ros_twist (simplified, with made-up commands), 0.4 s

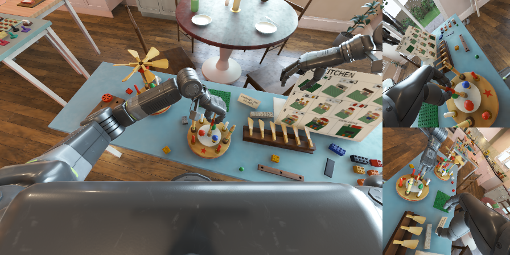R 433 -380 331, 0 0 -100, 42 91 0, 51, tips 15 14 124, 24 79 125, 6 80 125, -10 40 66, -21 39 60. L 357 -94 199, 1 3 -100, 2 100 3, 6, tips 15 -37 124, 23 -57 125, 6 -58 125, -10 -43 56, -22 -42 51. Base. Head 0 62. Camera 57 -3 705, 47 0 -89, 0 -100 0

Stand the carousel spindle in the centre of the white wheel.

right_twist: {linear: {x: 0.000, y: 0.000, z: 0.000}, angular: {x: 0.00, y: 0.00, z: 0.00}}
right_gripper: {position: 0.051}
right_thumb: {thumb_x: 0.000, thumb_y: 0.000, thumb_z: 0.000}
right_index: {index_x: 0.000, index_y: 0.000, index_z: 0.000}
right_middle: {middle_x: 0.000, middle_y: 0.000, middle_z: 0.000}
right_ring: {ring_x: 0.000, ring_y: 0.000, ring_z: 0.000}
right_little: {little_x: 0.000, little_y: 0.000, little_z: 0.000}
left_twist: {linear: {x: 0.000, y: 0.001, z: -0.006}, angular: {x: -0.06, y: -0.02, z: 0.00}}
left_gripper: {position: 0.000}
left_thumb: {thumb_x: 0.000, thumb_y: 0.000, thumb_z: 0.000}
left_index: {index_x: 0.000, index_y: 0.000, index_z: 0.000}
left_middle: {middle_x: 0.000, middle_y: 0.000, middle_z: 0.000}
left_ring: {ring_x: 0.000, ring_y: 0.000, ring_z: 0.000}
left_little: {little_x: 0.000, little_y: 0.000, little_z: 0.000}
cmd_vel: {linear: {x: 0.000, y: 0.000}, angular: {z: 0.000}}
head: {pan: 0.00, tilt: 0.00}
